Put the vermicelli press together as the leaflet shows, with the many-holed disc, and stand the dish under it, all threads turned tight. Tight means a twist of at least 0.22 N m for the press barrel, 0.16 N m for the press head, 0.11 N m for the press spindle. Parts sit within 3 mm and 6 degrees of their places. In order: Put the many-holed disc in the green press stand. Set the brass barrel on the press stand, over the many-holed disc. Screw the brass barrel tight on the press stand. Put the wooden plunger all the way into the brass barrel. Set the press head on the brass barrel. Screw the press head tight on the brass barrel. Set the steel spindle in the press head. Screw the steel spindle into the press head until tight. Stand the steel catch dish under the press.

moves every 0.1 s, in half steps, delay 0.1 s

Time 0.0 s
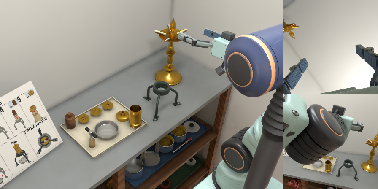C539 R549660534434508575426476437138e604611405

hold
B505500500
B518500500
B530500500
B533500500
B522500500
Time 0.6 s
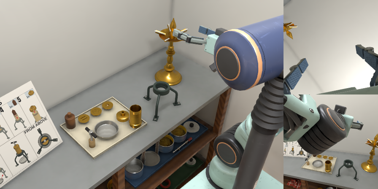C539 R543661540434508575426476437138e600611410

hold
hold
hold
hold
hold
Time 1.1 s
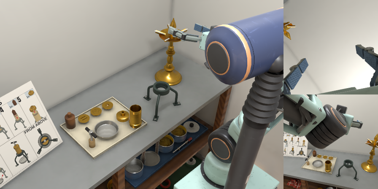C539 R541660543434508575426476437138e596611414

hold
R493504505501496494500
R483508512502494486496
R478510517502490482500
R474514517503488477493
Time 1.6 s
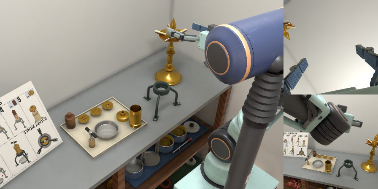C539 R538662544432512572427481434136e595611417

R472516520503488477500e484490534
R470518518503486477500e492494535
R472518516503486475500e486494534
R470520516503486475495e480492533
R468524514503484475500e478492535
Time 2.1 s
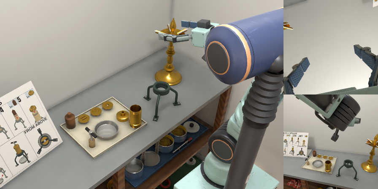C539 R531666549427526564434499425130e590608426

R468526514503484475497
R468526514505484475500
R467528512503484475500
R467532512503484473500
R467532512503484473495
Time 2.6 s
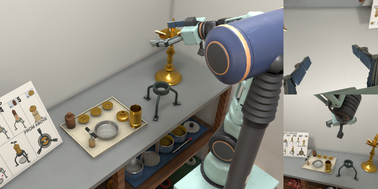C539 R522673553426542553448516416124e580606436

R467534510503482473500
R467534508503482473497
R467536508503482473500
R467538508503482473497
R467540510503480473500
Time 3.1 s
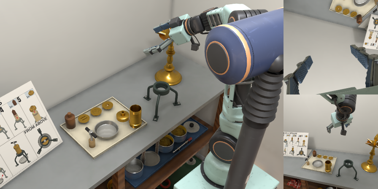C539 R513683556431559542470528409115e567606445

R467542510503480473497
R469544508503480473500
R469542506505480473497
R469544506505480473500
R467546506502478471497
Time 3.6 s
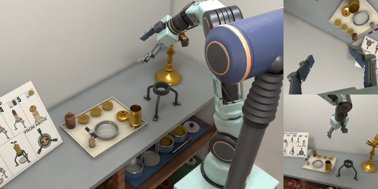C539 R504695558441575531496536407107e553610454

R467546506502478471500
R469546508505478473497
R469548506505478473500e442528521
R467550506505478473497e438532518
R464550505504476471500e442534517
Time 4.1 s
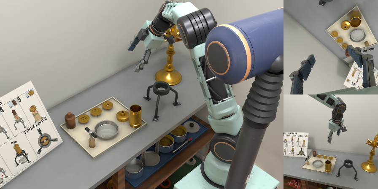C539 R495708560457588522525535410099e538616462

R464550505506476471496
R465550507507476473500
R463552507507476473497
R460552505507476475500
R460552503507474475496
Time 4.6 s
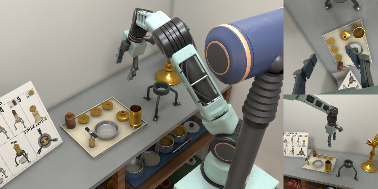C539 R485722562478596519554529421091e523627467

R458554503507474475500
R454556504507474475496
R452558502509474475500
R452556500509474477496
R447558499509472479500
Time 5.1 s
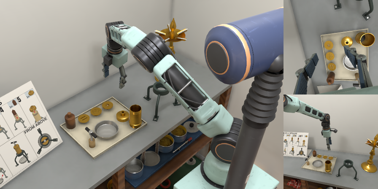C539 R472737562496598522578517439081e508641469

R445560499509472479496
R443560497510472481500
R445558495510474483500
R455548494510478487500
R465540494507484491496
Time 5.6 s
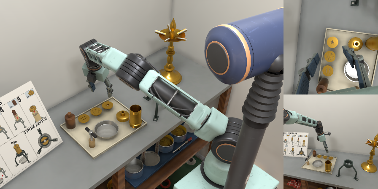C539 R457753561509595530593504462075e497659469

R473548495505488493500e479544493
R475562497505490493500e479552495
R484560498e484546498
R496544501500498500500
R502524500
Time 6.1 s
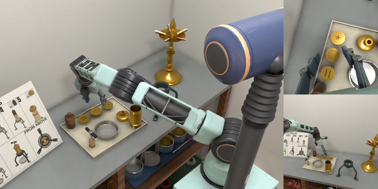C539 R451767560511593535596499471071e491672468

hold
hold
hold
R498520496500498500497
R495538495
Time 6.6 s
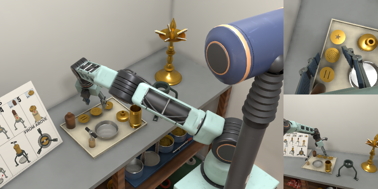C539 R451769560511593535596500471071e491673468

R498540496
R500528500
R502516500
hold
hold
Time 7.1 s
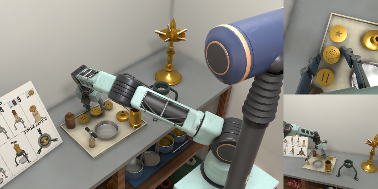C539 R451777560511593535596500472068e490677469

R500500500502500500476
hold
R500500500500500500500
hold
hold
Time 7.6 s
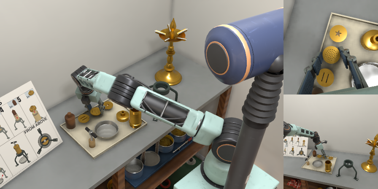C539 R451777560511593536596500472052e489677468

hold
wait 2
R500472500
R506446503500498500500
R527436509500496500500
R551444518500494500500
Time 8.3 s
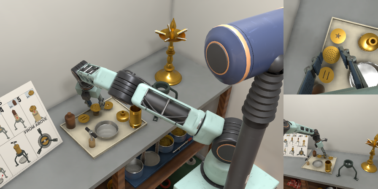C539 R452770560510593536596500473052e490673467

R568448528498492500500
R576450531498492500500
R582454530500492500500
R584456526500490498500
R588458523500490498500
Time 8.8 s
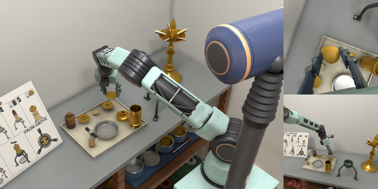C539 R472756567507593536598500481052e498655469

R590460523500490500500
R589466519500490500500
R593466518500490498500
R595470516498490498500
R595474514498490500500
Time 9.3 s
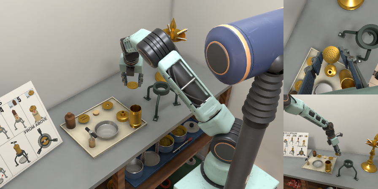C539 R497746573504593537600500491052e512639472

R594478508500488500500e558458511
R596482506502488500500e560460509
R591488503500490500500e558466511
R581496502500492500500
R553510501500494498500
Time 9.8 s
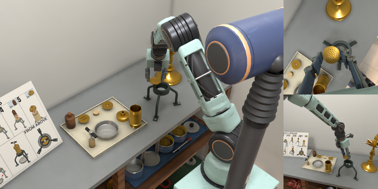C539 R522741575499593537600500501052e529628476

R528522500500496498500
R510518499
R502506500
hold
hold
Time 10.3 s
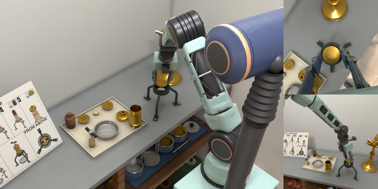C539 R528745575499593537600500504052e534627479

R498510502
R500518502
R500518502
R500512502500500502510
hold
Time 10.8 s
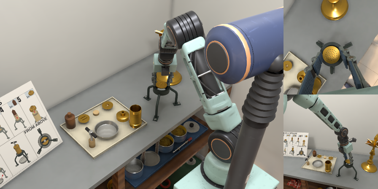C539 R528748575499593537600500504052e533628480

R500502500
hold
hold
hold
R500476498500498500500
R498456496500496498500
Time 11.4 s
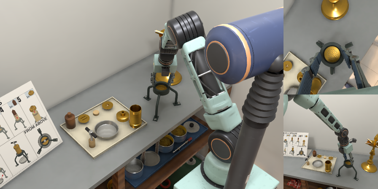C539 R528748575498593537600500504062e534628481

R491462493499490496500
R484484488497482494500
R480498484497472492500
R477502479495468493500
R475504477495466493500
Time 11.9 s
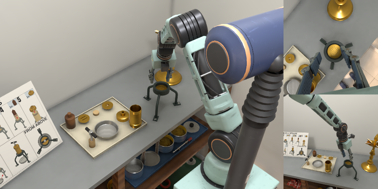C539 R525742573497594535598496517062e535625477

R475504479497466492500
R475506477497464492500
R475506477497466492503
R477506477497466492500
R477506477497466492504
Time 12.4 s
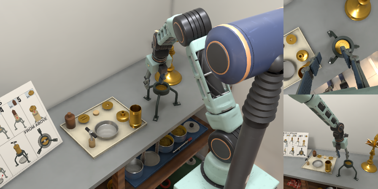C539 R518743567494595530587490548063e537623476

R477506477497464492500
R477504475497464492500
R479504474497466490500
R479504474497466492505
R477506477497464492500
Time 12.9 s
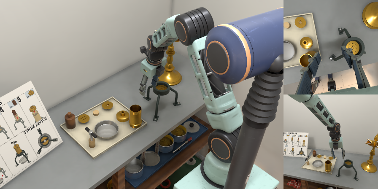C539 R512744560492596525565486574067e539623476

R479506476497466492500
R479506476497466492500
R479504474495464491500
R481504474493466491500
R483506476491468491503
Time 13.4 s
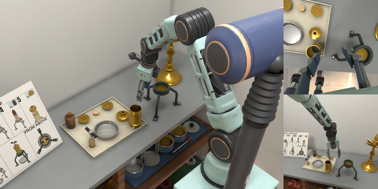C539 R506746553493598520535484592072e539623476

R481506476491466491500
R483504476489466491500
R483504476489466491500
R483506476489468493500
R485508478489470493500e489512509
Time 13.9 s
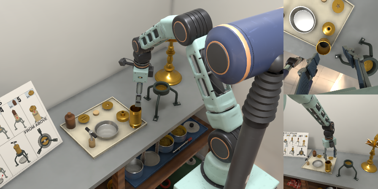C539 R501747546497600509503492600075e538625479

R488512481489474495500e487514512
R491522489492484497500
R495530495
R500522498500498500500
hold
